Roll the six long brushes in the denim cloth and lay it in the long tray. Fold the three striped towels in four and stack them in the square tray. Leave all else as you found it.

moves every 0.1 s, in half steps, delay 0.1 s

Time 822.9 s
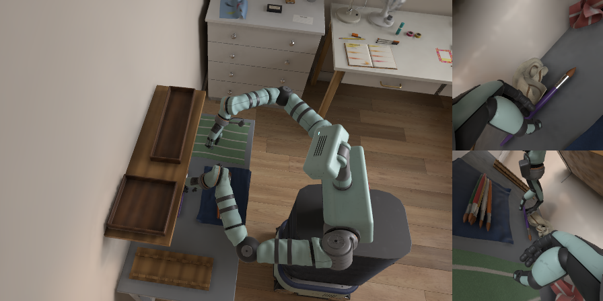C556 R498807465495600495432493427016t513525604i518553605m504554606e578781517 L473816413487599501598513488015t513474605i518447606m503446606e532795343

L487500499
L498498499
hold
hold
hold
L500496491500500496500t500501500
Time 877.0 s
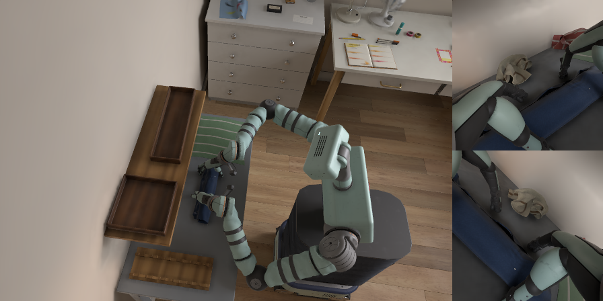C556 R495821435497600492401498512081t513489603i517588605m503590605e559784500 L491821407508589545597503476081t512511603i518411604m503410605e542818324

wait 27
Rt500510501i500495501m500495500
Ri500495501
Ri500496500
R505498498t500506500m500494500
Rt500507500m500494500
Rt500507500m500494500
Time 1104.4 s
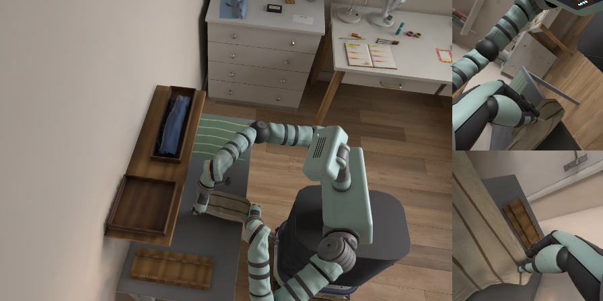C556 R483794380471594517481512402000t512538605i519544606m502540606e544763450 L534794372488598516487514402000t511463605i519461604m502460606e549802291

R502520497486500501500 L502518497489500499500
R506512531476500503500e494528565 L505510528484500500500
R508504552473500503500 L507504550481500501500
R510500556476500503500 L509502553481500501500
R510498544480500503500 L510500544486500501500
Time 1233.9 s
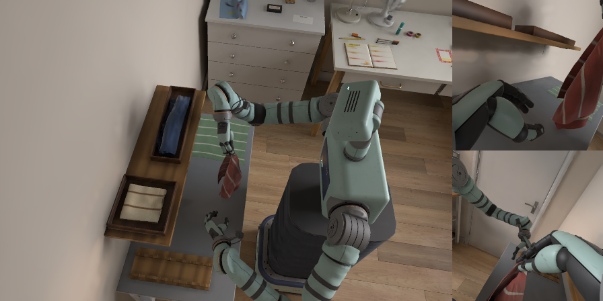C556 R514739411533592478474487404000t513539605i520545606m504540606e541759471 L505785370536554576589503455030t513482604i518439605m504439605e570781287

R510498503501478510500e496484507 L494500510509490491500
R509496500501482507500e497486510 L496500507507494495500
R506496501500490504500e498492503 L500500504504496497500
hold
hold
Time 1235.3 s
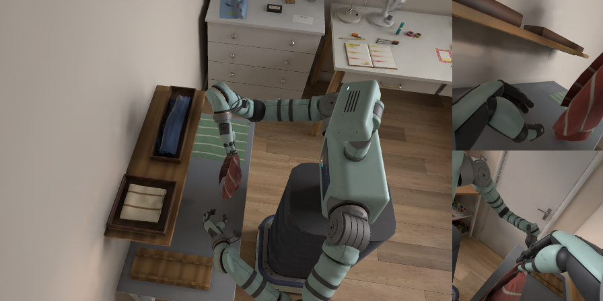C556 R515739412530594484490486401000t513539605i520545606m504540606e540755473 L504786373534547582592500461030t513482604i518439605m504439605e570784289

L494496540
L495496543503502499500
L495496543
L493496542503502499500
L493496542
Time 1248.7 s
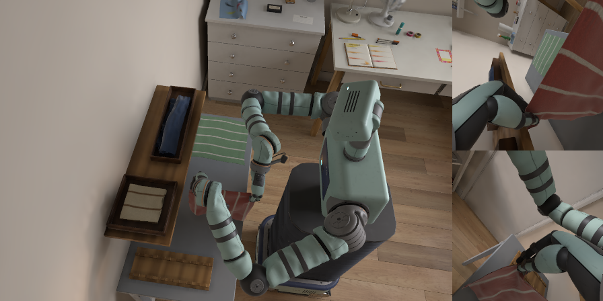C556 R533756378486599501487499401000t513539605i520545606m504539606e536736470 L483756385460591502494500400000t512466605i514457606m503457606e531752310

R511498563e516508557 L511498563
R511500563e520510559 L511500563
R510502560 L509500562
R510504560 L510502560
R512508557 L510506556
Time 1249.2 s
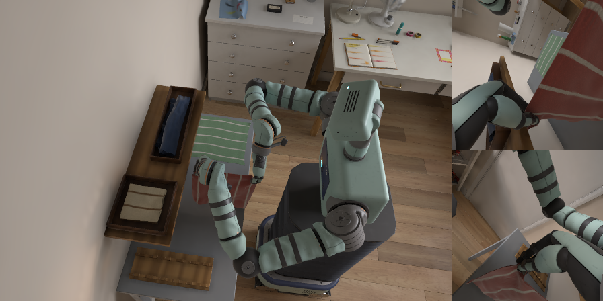C556 R535757395486599501487499401000t513539605i520545606m504539606e541738486 L485757402460592502494500400000t512466605i514457606m503457606e526752322

R509522537 L506520538
R505536512 L504536514
R500540484 L500542484502500501500
R497540460503500499500e488538464 L497540460
R495536447e482532449 L495536447503500502500
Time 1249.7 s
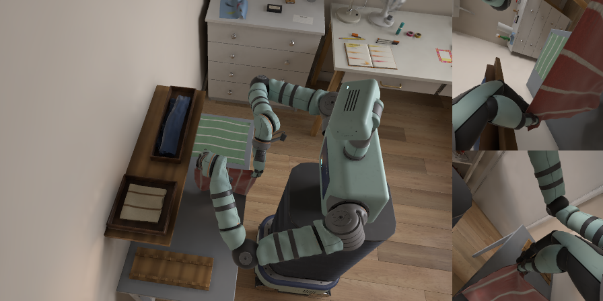C556 R536764403486599501487499401000t513539605i520545606m504539606e545745494 L486764410460591502494500400000t512466605i514457606m503457606e526756326

R495532443503500499500e482524446 L494532444503500502500
R497528443503500499500e482520442 L494528444503500502500e528536463
R496528445503500499500e485518444 L494526444503500502500
R494528444503500499500e486518442 L493528446503500502500
R494526444503500499500e489516441 L494526444
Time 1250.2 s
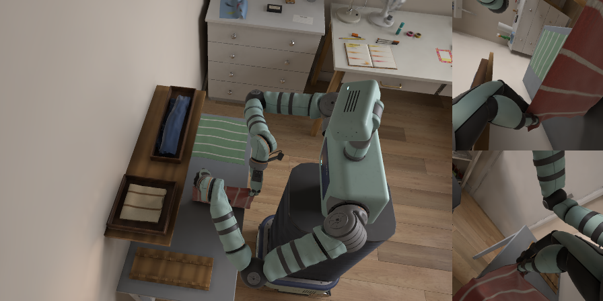C556 R534774389488599504487503401000t513539605i520545606m504539606e541751480 L484774395458591506494503400000t512466605i514457606m503457606e534765315

R497526443503500499500e493516443 L494526444502500501500
R495526443503502499500e495514443 L494526444503500504500
R495524443e496514441 L494524444
R495524443502500501500e498514442 L495524443
R494522444501500498500e501514444 L494522444500500500500
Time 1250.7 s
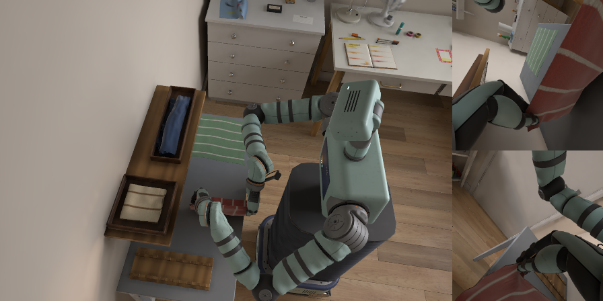C556 R532782374490599507486506401000t513539605i520545606m504539606e538754464 L482782380456590508494506400000t512466605i514457606m503457606e542771305

R495522443501500498500 L493522443502500501500
R495522443 L494522444
R497522443500500500500 L496520445
R496520445501500498500 L495520447499500502500
R495520447 L493520450
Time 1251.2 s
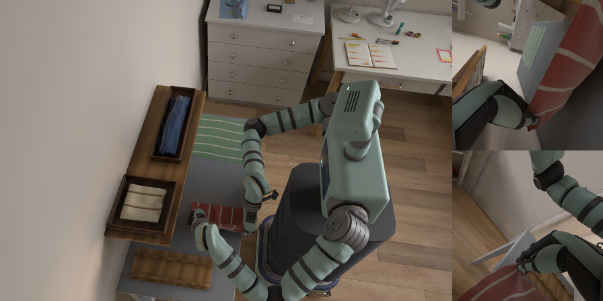C556 R530789358492599509486507401000t513539605i520545606m504540606e539757449 L480789365456589509494507400000t512466605i514457606m503457606e550774297

R497516455500500500500 L495516460
R499510470 L498510471500500500500
R502504485 L501502487
hold
hold
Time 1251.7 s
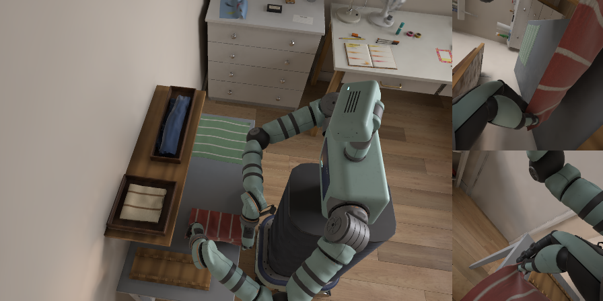C556 R528793348493599509487508401000t513539605i520545606m504540606e541757439 L478793355455589509493507400000t512466605i514457606m503457606e554774293

L501496503
hold
hold
R502500513496500500500 L502500513497500501500
R502504526490500501500 L502504526493500501500
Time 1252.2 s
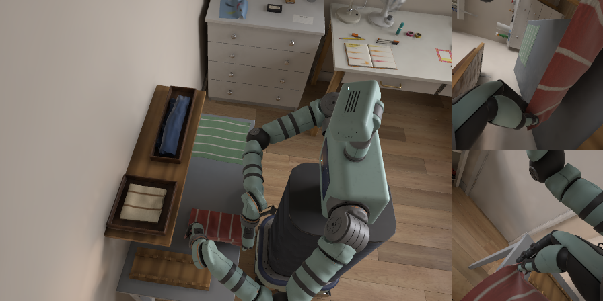C556 R529793348492599509487508401000t513539605i520545606m504540606e541758439 L478793355455589509494507400000t512466605i514457606m503457606e554774293

R502508538487500502500 L499508538488500500500
R501510544487500502500 L501510544488500500500
R503512545488500500500 L503510545489500499500
R504514543489500499500 L502512542489500499500
R505516541489500499500 L502514542490500497500e478508536
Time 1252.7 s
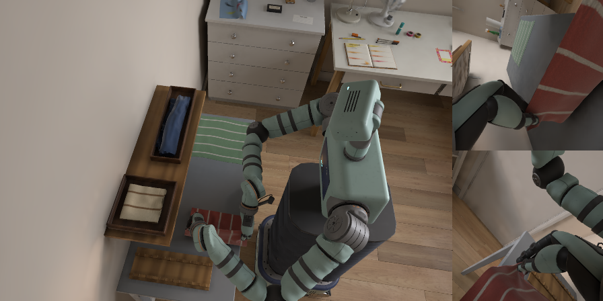C556 R528796358491600497487496401000t513539605i520545606m504539606e543765452 L478797365456590500494497400000t512466605i514457606m503457606e549774298

R505518541489500499500 L502516542490500497500
R505520541492500498500 L505518541490500497500
R505520540492500498500 L505518540491500495500
R506524538492500498500e528530541 L504520539494498494500
R507526536492500498500e529530539 L505524537494498494500
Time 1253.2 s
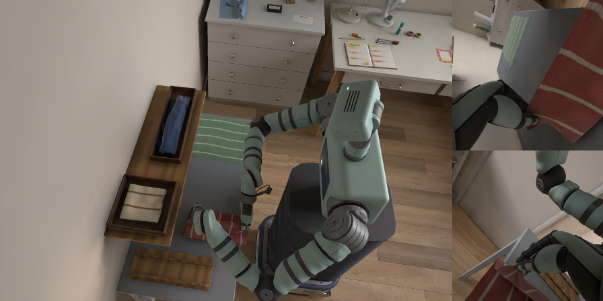C556 R529802369492599488486487402000t513539605i520545606m504539606e547773466 L479802376460591492494489401000t512466605i514457606m503457606e544776307

R506526535492498498500e527526538 L504524534494500494500
R506526535493498496500e528524536 L504526534492500493500
R505528532493500496500e528522532 L503528531492498493500
R507532529493500496500 L504528530493498492500
R508534527493500496500 L505530528493498492500
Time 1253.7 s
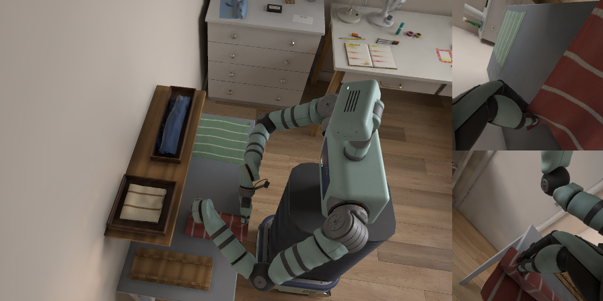C556 R530811378495598481487481403000t513538605i520545606m504539606e555781476 L480811384466593486494483402000t512466605i514457606m503457606e541777316

R507534524493498496500 L504532525495498493500
R505530519 L503528520497500494500
R504524514 L501522514
R505514507 L502510508
hold
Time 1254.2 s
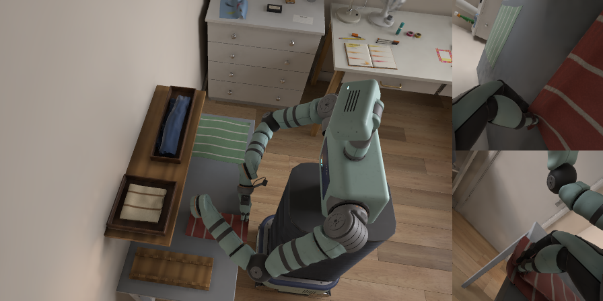C556 R530819383497597477487477403000t513538605i520545606m504539606e562785482 L480819390471594482493479402000t512466605i514457605m503457606e539778323

hold
hold
Rt501516494i497489496m500495497 L500498500t502483493i502511495m500505497
R502496501t500503498i497498498m499505499 L501498503t501495497i503502499m500497499
R503496504t500488500i499508500m499516501 Lt500508499i502487501m500488500
Rt500484499i499512499m500520501 L503496504t499513500i501484501m501486500
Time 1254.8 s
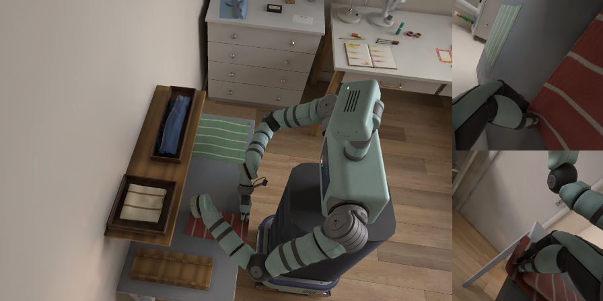C556 R530819383497597477487477403000t513539605i519547606m503541605e562785482 L480819390471594482493479402000t513466605i517456606m503456605e539779324

R503498504t500480499i498511499m500517500 L503496506t500515500i501485499m501487500
R502498508t500488499i499508499m500508499 L504496509t500509500i501493499m500493500
R504498514t500495500i499503500m500501499 L505496512m500497500
R505496516 L504496514i500501500
R505496516 L505496516
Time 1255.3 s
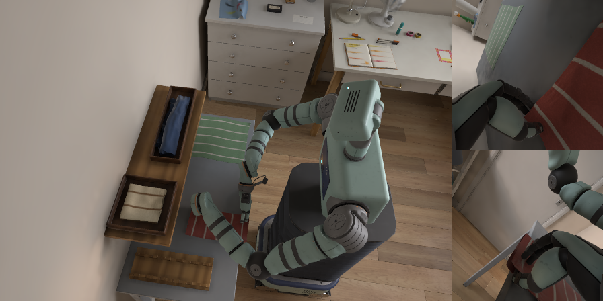C556 R531819386497597478487477403026t513520604i518558605m503559605e563784484 L481819393471594482493480402025t513479604i518441605m503442605e539779325

R505498516 L504496518
R504498518 L504496518
R504496518 L505496516t500499500
R505494516 L505494516
R504490514 L504490514
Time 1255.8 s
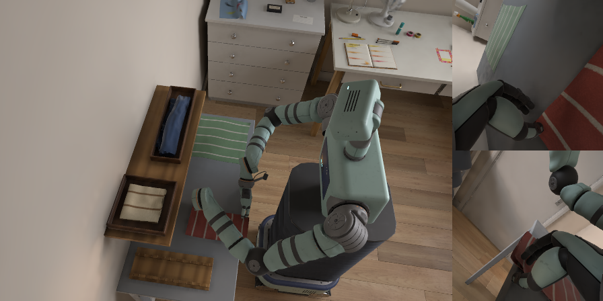C556 R532819391497597477487477403025t513521604i518558605m503558605e565783489 L481819398471594482493479402024t513479604i518442605m504442605e538778329

R502484513 L505482512
R503474511 L503474511
R504464509 L504464509
R503456506 L503456506
R503456504 L503456504
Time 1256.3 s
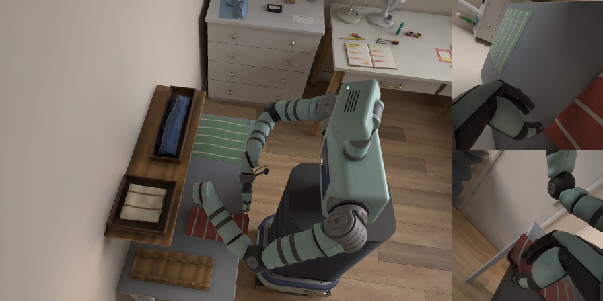C556 R532811394497597477487477403025t513521604i518558605m503558605e563779493 L482812401471594482493479402024t513479604i518443605m504442605e536775330

R502462501 L502462501
R502478501 L502476501
R503490499
L503496499
hold
